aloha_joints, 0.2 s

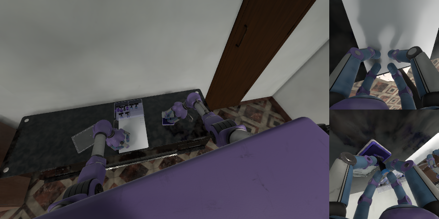R joints 25 12 37 76 -79 -82, 604 -245 64, 16 59 -79, 20 76 62, 41, tips 0 -37 179, 18 1 180, 0 23 179, -17 -1 179. L joints 19 -5 50 35 -86 143, 529 131 23, -7 -25 -97, 50 -84 18, 31, tips 0 26 179, 25 0 179, 0 -25 179, -25 0 179. Camera 87 -24 998, 53 -19 -82, -33 -94 0
[0.326, -0.093, 0.871, 0.608, -1.502, 2.504, 0.16, 0.000, 0.026, 0.179, 0.025, 0.000, 0.179, 0.000, -0.025, 0.179, -0.025, 0.000, 0.179, 0.443, 0.206, 0.647, 1.329, -1.373, -1.423, 0.21, 0.000, -0.037, 0.179, 0.018, 0.001, 0.180, 0.000, 0.023, 0.179, -0.017, -0.001, 0.179]

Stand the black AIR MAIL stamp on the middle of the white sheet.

[0.327, -0.092, 0.860, 0.609, -1.495, 2.499, 0.19, 0.000, 0.026, 0.178, 0.033, 0.000, 0.182, 0.001, -0.031, 0.181, -0.025, 0.000, 0.179, 0.424, 0.206, 0.694, 1.328, -1.392, -1.389, 0.21, 0.000, -0.038, 0.179, 0.007, 0.000, 0.174, 0.000, 0.023, 0.179, -0.006, 0.000, 0.174]
